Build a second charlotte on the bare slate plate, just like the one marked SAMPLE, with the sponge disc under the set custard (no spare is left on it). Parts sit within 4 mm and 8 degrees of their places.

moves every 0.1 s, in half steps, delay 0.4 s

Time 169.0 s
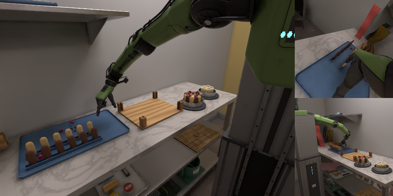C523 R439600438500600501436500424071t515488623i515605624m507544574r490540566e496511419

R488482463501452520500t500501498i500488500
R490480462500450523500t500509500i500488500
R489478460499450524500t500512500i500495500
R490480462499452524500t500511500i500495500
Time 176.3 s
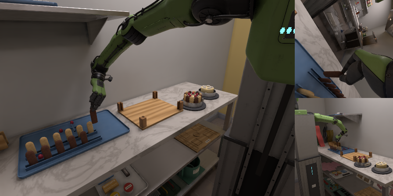C523 R432583413453583469557501418000t515538624i516558625m507545563r490543556e487500416

B472502426
B470502424
R504498502 B470502422
B470502422
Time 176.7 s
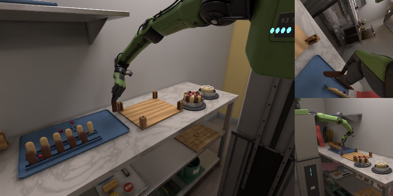C523 R454583444448582477542501409000t515538624i516558625m507545563r490543556e506500435

B471502425
B473502430
R498498497 B476502436
B479501445
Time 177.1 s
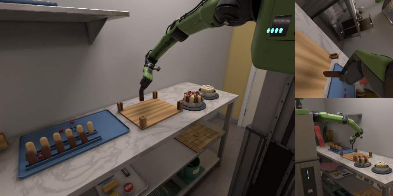C523 R493583478444582489520501402000t515538624i516558625m507545563r490543556e540500458

B482501456
R495500497 B487501467
B492501478
B496500489
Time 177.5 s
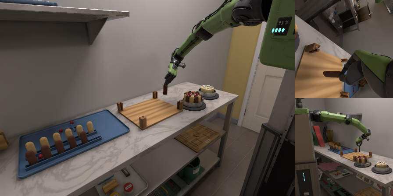C523 R533583501443582500500501400000t515538624i516558625m507545563r490543556e576500471

R493500498 B499500491
B500500481
R500500500 B501500464
R507500502 B500500450
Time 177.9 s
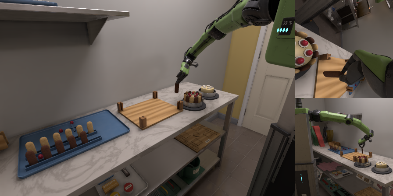C523 R551583507443582505491501400000t515538624i516558625m507545563r490543556e595500475

B500500439
R506498501 B500500432
B500500428
B500500427
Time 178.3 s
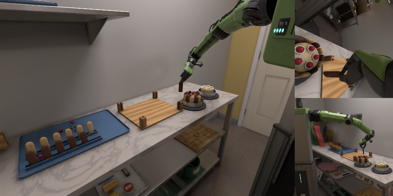C523 R561583512444582510484501401000t515538624i516558625m507545563r490543556e602500476

B500500430
B500500437
B500500447
B500500460
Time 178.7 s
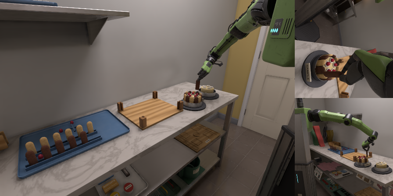C523 R596583519447582521464501407000t515538624i516558625m507545563r490543556e627500476

R494500499 B500500474
B500501489
R494500499
hold
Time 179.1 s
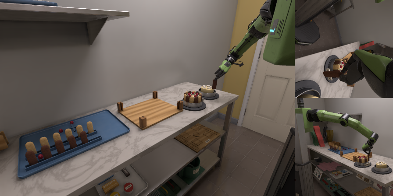C523 R626583520451582530448501414000t515538624i516558625m507545563r490543556e650500472

hold
hold
hold
R503498513500510500500 B500500500
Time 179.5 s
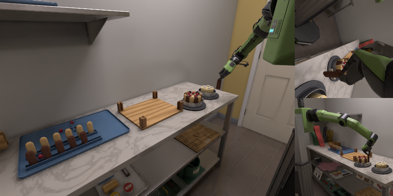C523 R631583520452582531446501416000t515538624i516558625m507545563r490543556e656500470

R507496531500522497500
R510494548500534497500
R515494560500544497500
R519494569502552499500
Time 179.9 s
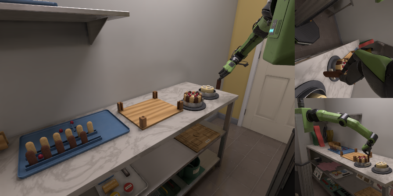C523 R631583520453582532445501416000t515538624i516558625m507545563r490543556e656500470

R520492573502556499500
R520492573501558502500
R519494569502556503500
R517494560502548503500
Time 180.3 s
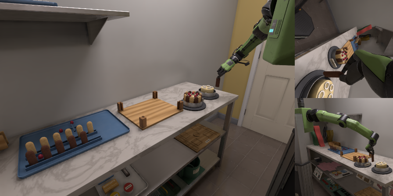C523 R634582531465583543425502434000t515538624i516558625m507545563r490543556e656502470

R514494550502540503500
R511496532503528500500
R507500518503516500500
R502500509
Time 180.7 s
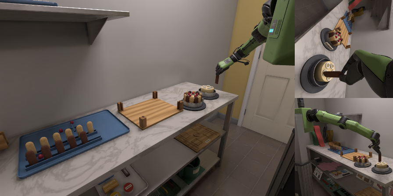C523 R639580547484583554405501470000t515538624i516558625m507545563r490543556e655506469

R501500504500502500500
hold
hold
R500502497
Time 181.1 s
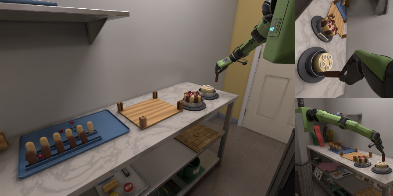C523 R641580553493582557401500488000t515538624i516558625m507545563r490543556e654506469

R500510497e500512500
R500526500e500528500
R500542500e500542500
R498548501e502546499
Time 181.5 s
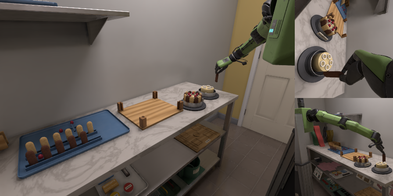C523 R641580554493582557401500488000t515538624i516558625m507545563r490543556e654507470

R500548500e500546500
R500538500e500542500
R500522500e498528501
hold
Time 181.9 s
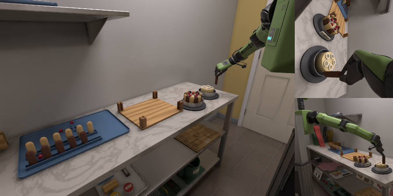C523 R641586553493582557401500488000t515538624i516558625m507545563r490543556e654512470

hold
hold
hold
hold
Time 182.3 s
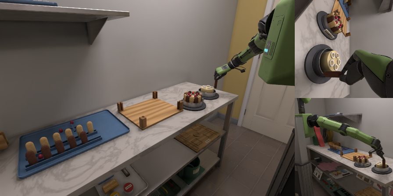C523 R641593554493582557401500488000t515538624i516558625m507545563r490543556e654520470

R493504498
R485506497498500501500
R483504498
R486502498
hold
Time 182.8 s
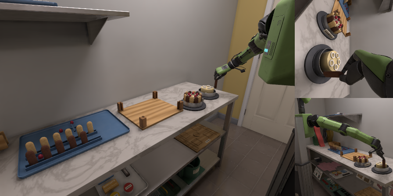C523 R641593553493582557401500488000t515538624i516558625m507545563r490543556e654520470

hold
hold
R499504498
R499518498e500518500
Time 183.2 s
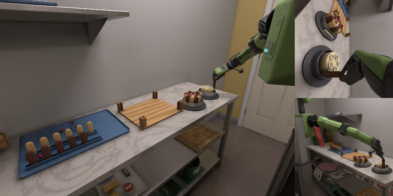C523 R638594553493582556401500488000t515538624i516558625m507545563r490543556e654520470

R499534498e500534500
R500544500e500544500
R501544502e500544500
R501536502e498540501
R500518500e498522501
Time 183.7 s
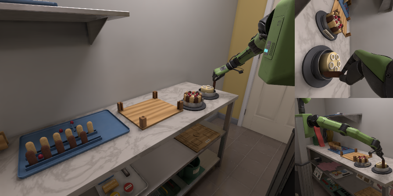C523 R638596553493582556401500488000t515538624i516558625m507545563r490543556e654521470

hold
hold
hold
hold
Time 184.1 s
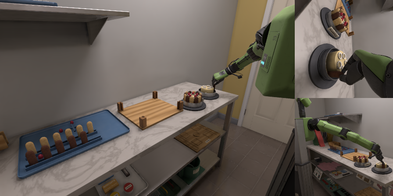C523 R638605553493582556401500488000t515538624i516558625m507545563r490543556e654531470

Rt500507498m500500499r500501500
Rt500503499i501496499
Rt500499500i500501500m500500501r500499500
Rt500498500i499502500m500500501r500499500
Rt500498500i499503500
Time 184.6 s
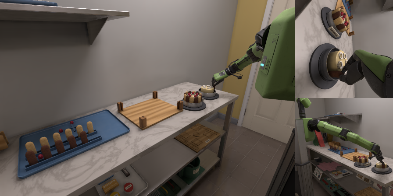C523 R638606553493582556401500488000t515538624i516558625m507545563r490543556e654531470

hold
Rt500498500i500501500m500499501r500500502
Rt500498500m500499505r500499505
Rt500498500m500500504r500499505
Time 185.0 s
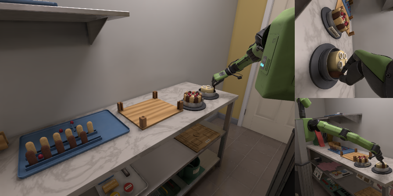C523 R638606553493582556401500488002t515536624i516559625m507545564r490542556e654531470

Ri500501500m499500505r500499505
Rm499500504r500499505
Rm500500503r500499505
R500492500m500500502
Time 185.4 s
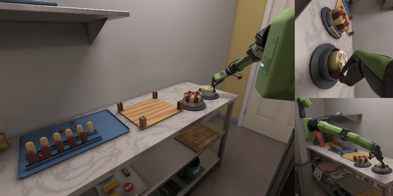C523 R638606553493582556401500488004t515534624i516561625m507544565r490542557e654531470

R500480500m500500502e500480500
R499468498e500470500
R500468497m500500502e500468500
R500480497
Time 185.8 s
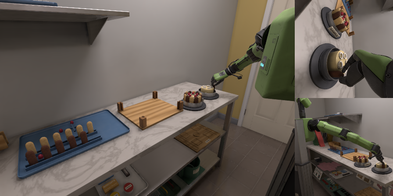C523 R638606553493582556401500488006t515533624i516562625m506544571r490540564e654531470

hold
Rm500499501
hold
hold
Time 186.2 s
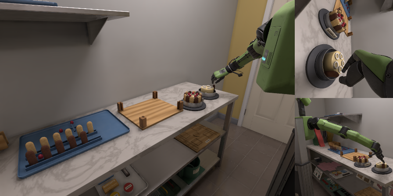C523 R638600553493582556401500488006t515533624i516562625m506544573r490540566e654526470

R499498498
B501500502
B502500508
B505500517
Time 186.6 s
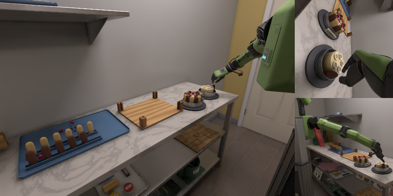C523 R638600553493583556401499488005t515533624i516562625m506543574r490540566e654525470

B507500526
R494500499 B510500534
B512500542
R496498498 B514501550
B515501557
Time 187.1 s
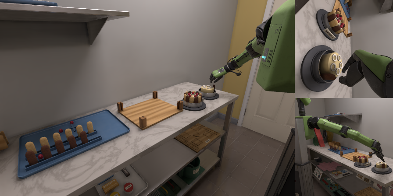C523 R633599554491582556401499485005t515533624i516562625m506543574r490540566e650525471

R496500498500498500500 B517501561
B519501566
R498498501 B520501572
B521502576
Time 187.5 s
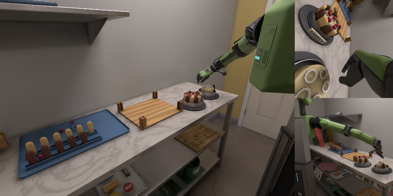C523 R603599556484582554404499473005t515533624i516562625m506543574r490540566e631525476

B523502580
R498498497 B524502582
B523502582
B523502583
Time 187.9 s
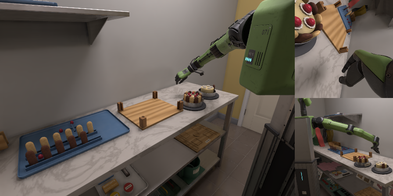C523 R555600552474582550411499454005t515533624i516562625m506543574r490540566e598525479

B523502582
B523502581
B523502580
B522502576
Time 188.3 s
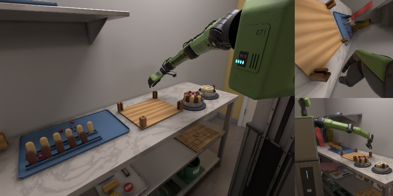C523 R498600533462583542425499434005t515533624i516562625m506543574r490540566e558525473

B520502573
B519502568
B518502562
R503498500 B516501555
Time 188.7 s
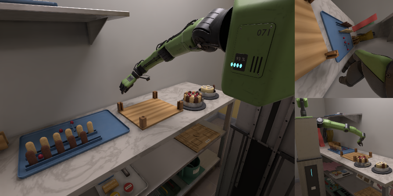C523 R448600502453583532443499418005t515533624i516562625m506543574r490540566e521525458

B514501549
B511501543
R504500502 B509501536
B507501527
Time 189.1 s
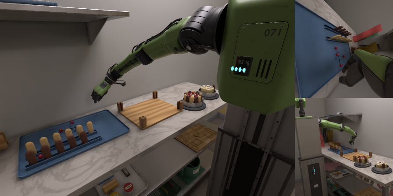C523 R413599466448582522461500408005t515533624i516562625m506543574r490540566e493525438

R502498503 B505501519
B503501510
R502500503500502500500
hold
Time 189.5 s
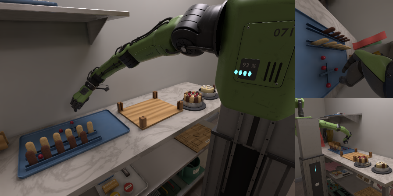C523 R395600441445583515474500404005t515533624i516562625m506543574r490540566e478525423

hold
hold
hold
R511498494500490500500t500494500i499505500 B500500500
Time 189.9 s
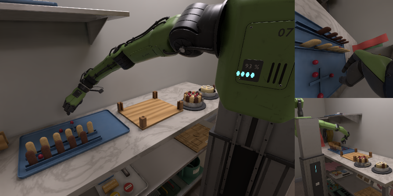C523 R390599434445583513476500403005t515533624i516562625m506543574r490540566e474525419

R522496490502478499500
R537494486503466498500
R547492478502454499500
R555490476502448499500
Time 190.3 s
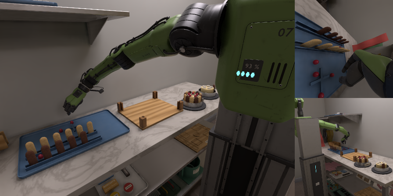C523 R391600434445583513476500403005t515533624i516562625m506543574r490540566e474525419

R561490474502444499500
R566492473500444500500
R566492473497444500500
R559492478497450500500
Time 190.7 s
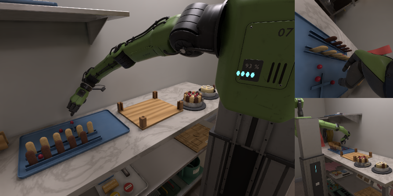C523 R398599431444583501500501400013t514527624i515566625m506543574r490540566e474524420

R547494483497460500500
R533496487497472500500
R521498491499484498500
R510498497499492498500
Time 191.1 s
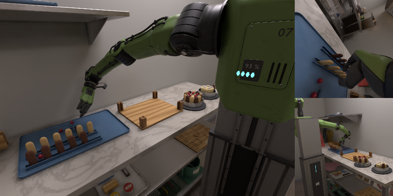C523 R411597425448583479539502408013t514527624i515567625m506543574r490540566e474521421

hold
hold
hold
R500504500
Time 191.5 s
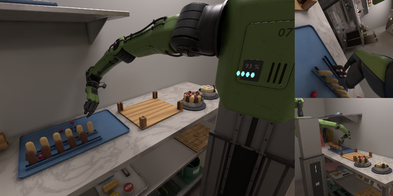C523 R419596422453582467558500419013t514527624i515567625m506543574r490540566e474519421

R500518500e500518500
R500534500e500532500
R500544500e500540500
R500546500e500544500
R500538500e499540498
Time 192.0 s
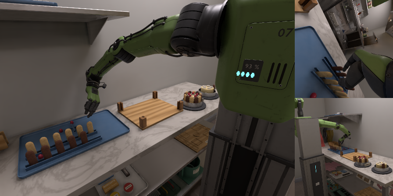C523 R419596421454582466559500420013t514527624i515567625m506543574r490540566e474519421

R500522500e499524498
hold
hold
hold
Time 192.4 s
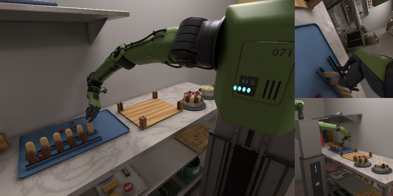C523 R419605421454582466559500420013t514527624i515567625m506543574r490540566e474528421

hold
R500502500
Rt500505500i500496500
hold
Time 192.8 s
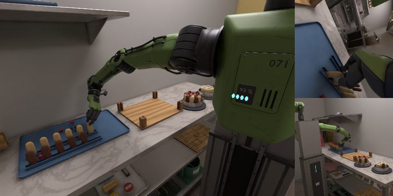C523 R419608421454582466559500420013t514527624i515567625m506543574r490540566e474531421

Ri500496500
Rt500504500i500495500
hold
Rt500503500i500495500
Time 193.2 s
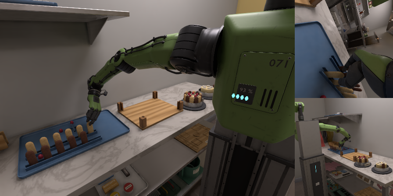C523 R419608421454582466559500420010t515529624i515565625m506543574r490540566e474531421

Rt500503500i500495500
Rt500503500i500495500
Rt501500500i500497500
Rt501504499i501496498m500500499
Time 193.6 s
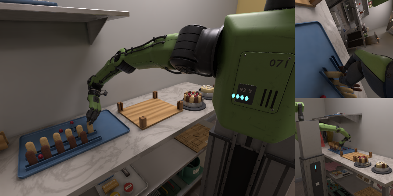C523 R419608421454582466559500419003t515533624i516560625m506543574r490540566e474531421

Rt501509497i501492496m500500497r500500497
hold
Rt501510497i501492497m500500497
Rm500500497r500500497
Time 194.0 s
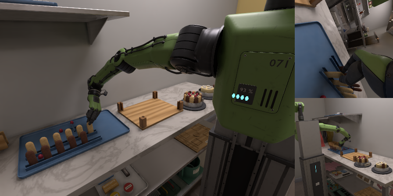C523 R419608421454582466559500419001t515534625i516557626m506543574r490540566e474531421

Rm500500497
Ri502491497m500500497r500500497
Rm500500497r500501497
R500496500m500500497
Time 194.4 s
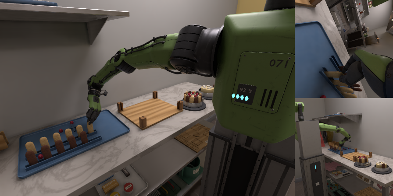C523 R419608421454582466559500419000t515536624i516556625m506543570r490540562e474531421

R500484500i501491497m500500497r500501497e500484500
R499468498e500466500
R502454499m500501498r500501498e499456498
R502446499e499454498
R502444499e499452498
